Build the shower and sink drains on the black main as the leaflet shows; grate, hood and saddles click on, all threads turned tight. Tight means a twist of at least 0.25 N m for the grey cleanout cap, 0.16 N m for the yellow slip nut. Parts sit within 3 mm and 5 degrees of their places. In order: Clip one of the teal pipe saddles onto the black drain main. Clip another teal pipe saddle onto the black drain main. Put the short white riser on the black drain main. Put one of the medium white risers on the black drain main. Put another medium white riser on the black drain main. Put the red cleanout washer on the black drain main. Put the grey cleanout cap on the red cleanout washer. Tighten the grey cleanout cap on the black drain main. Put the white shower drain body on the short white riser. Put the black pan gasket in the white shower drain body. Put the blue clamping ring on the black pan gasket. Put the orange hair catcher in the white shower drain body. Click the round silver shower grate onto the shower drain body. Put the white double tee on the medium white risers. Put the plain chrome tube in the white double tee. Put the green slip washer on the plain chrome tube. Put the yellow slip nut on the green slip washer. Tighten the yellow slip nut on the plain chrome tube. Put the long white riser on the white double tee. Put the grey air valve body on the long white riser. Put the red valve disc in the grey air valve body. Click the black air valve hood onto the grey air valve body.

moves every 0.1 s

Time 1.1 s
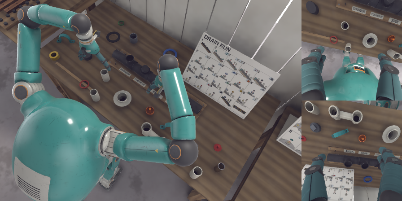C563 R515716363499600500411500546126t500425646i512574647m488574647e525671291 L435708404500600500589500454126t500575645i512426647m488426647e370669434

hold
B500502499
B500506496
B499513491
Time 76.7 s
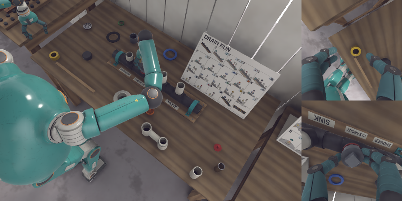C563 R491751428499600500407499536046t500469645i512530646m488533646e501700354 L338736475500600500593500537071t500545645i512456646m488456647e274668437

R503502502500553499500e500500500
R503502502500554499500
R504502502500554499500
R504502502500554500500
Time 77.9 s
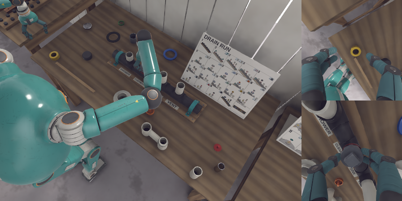C563 R491751429501600501591499541046t500468645i512529646m488532646e500703354 L338737475500600500593500537071t500545645i512456646m488456647e274668437

R503502498499554500500e500501500
R503502498499554501500
R503502498499553501500
R502502498499554501500t500528491i500482496m500478494
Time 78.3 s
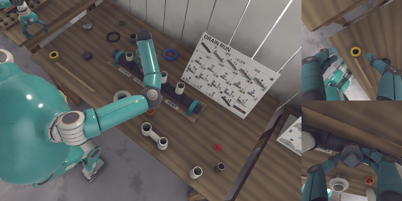C563 R491751429501600500594499465046t500468645i512529646m488531646e500704355 L338737475500600500593500537071t500545645i512456646m488456647e274668437

R502502498500554501500e500503499
R501502498500550501500
R501502498500531501500
R500502499500512501500
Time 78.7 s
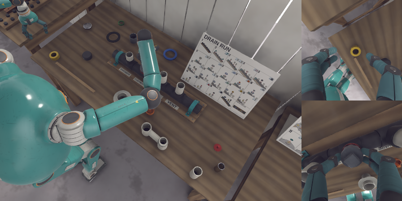C563 R492751429501600500553499415046t500468645i512529646m488532646e499705355 L338737475500600500593500537071t500545645i512456646m488456647e274668437

R500502499
hold
Rt500521494i500486497m500483496
R500503499t500507498i500495499m500494499
Rt500499500i500501500m500501500
Rt500498500i500502500m500502500
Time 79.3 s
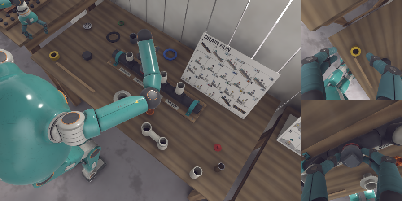C563 R492751429501600500551499414048t500466645i512530646m488532646e499705355 L338737475500600500593500537071t500545645i512456646m488456647e274668437

R500502499500496500500t500498500i500503500m500503500
R500501499500478500500t500497500i500504500m500504500
R500500499500458500500t500494500i500508500m500506500
R499499500500448500500t500494500i500507501m500505501
